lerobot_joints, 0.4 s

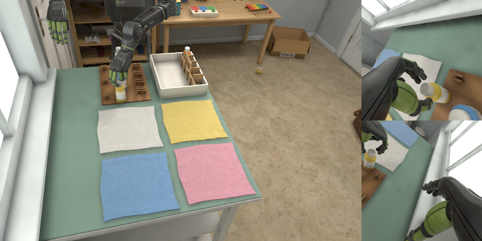R joints -16 147 9 108 119 -31 35, 500 -299 1061, 0 0 -100, 100 0 0, 96, tips 15 -12 123, 21 106 124, 4 106 125, -13 107 122, -28 104 102. L joints 92 -6 -96 35 91 -51 8, 667 -86 924, 0 0 -100, -82 58 0, 38, tips 15 -21 124, 24 -74 125, 6 -74 125, -10 -40 66, -21 -39 60. Torso joints 360. Base. Camera 1691 -54 1682, -69 18 -70, 18 98 7
{"right_j1.pos": -16.0, "right_j2.pos": 146.7, "right_j3.pos": 9.4, "right_j4.pos": 108.1, "right_j5.pos": 118.8, "right_j6.pos": -31.3, "right_j7.pos": 35.2, "right_grip.pos": 100, "right_thumb_x.pos": 14.9, "right_thumb_y.pos": -12.1, "right_thumb_z.pos": 123.1, "right_index_x.pos": 21.1, "right_index_y.pos": 105.6, "right_index_z.pos": 124.2, "right_middle_x.pos": 3.9, "right_middle_y.pos": 106.3, "right_middle_z.pos": 125.3, "right_ring_x.pos": -12.6, "right_ring_y.pos": 106.7, "right_ring_z.pos": 121.6, "right_little_x.pos": -28.2, "right_little_y.pos": 104.4, "right_little_z.pos": 102.2, "left_j1.pos": 92.1, "left_j2.pos": -6.1, "left_j3.pos": -95.7, "left_j4.pos": 35.4, "left_j5.pos": 90.9, "left_j6.pos": -51.3, "left_j7.pos": 7.9, "left_grip.pos": 40, "left_thumb_x.pos": 15.2, "left_thumb_y.pos": -20.8, "left_thumb_z.pos": 124.2, "left_index_x.pos": 23.7, "left_index_y.pos": -74.0, "left_index_z.pos": 125.4, "left_middle_x.pos": 6.4, "left_middle_y.pos": -73.8, "left_middle_z.pos": 125.2, "left_ring_x.pos": -10.3, "left_ring_y.pos": -39.8, "left_ring_z.pos": 65.9, "left_little_x.pos": -21.3, "left_little_y.pos": -38.7, "left_little_z.pos": 59.6, "t1.pos": 360.1, "forward.pos": 0.0, "left.pos": 0.0, "turn_left.pos": 0.0}

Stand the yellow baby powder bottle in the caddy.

{"right_j1.pos": -16.0, "right_j2.pos": 146.7, "right_j3.pos": 9.4, "right_j4.pos": 108.1, "right_j5.pos": 118.8, "right_j6.pos": -31.3, "right_j7.pos": 35.2, "right_grip.pos": 100, "right_thumb_x.pos": 14.9, "right_thumb_y.pos": -12.0, "right_thumb_z.pos": 123.1, "right_index_x.pos": 21.1, "right_index_y.pos": 105.6, "right_index_z.pos": 124.3, "right_middle_x.pos": 3.9, "right_middle_y.pos": 106.3, "right_middle_z.pos": 125.3, "right_ring_x.pos": -12.6, "right_ring_y.pos": 106.7, "right_ring_z.pos": 121.6, "right_little_x.pos": -28.2, "right_little_y.pos": 104.3, "right_little_z.pos": 102.2, "left_j1.pos": 91.0, "left_j2.pos": -6.3, "left_j3.pos": -95.4, "left_j4.pos": 35.0, "left_j5.pos": 90.0, "left_j6.pos": -50.6, "left_j7.pos": 7.8, "left_grip.pos": 42, "left_thumb_x.pos": 15.2, "left_thumb_y.pos": -19.4, "left_thumb_z.pos": 124.1, "left_index_x.pos": 23.5, "left_index_y.pos": -73.2, "left_index_z.pos": 125.4, "left_middle_x.pos": 6.4, "left_middle_y.pos": -74.6, "left_middle_z.pos": 125.2, "left_ring_x.pos": -10.6, "left_ring_y.pos": -40.0, "left_ring_z.pos": 65.9, "left_little_x.pos": -21.0, "left_little_y.pos": -38.5, "left_little_z.pos": 59.5, "t1.pos": 360.3, "forward.pos": 0.0, "left.pos": 0.0, "turn_left.pos": 0.0}
